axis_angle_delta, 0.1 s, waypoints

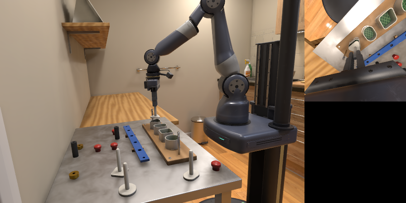R 396 -142 147, 0 0 -100, 42 91 0, 11. Base. Camera 644 725 342, -26 -95 -20, -96 27 -6

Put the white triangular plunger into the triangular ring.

position: 0.1 -0.1 -1.2; gripper: 0.0
base: 0.0 0.0 0.0
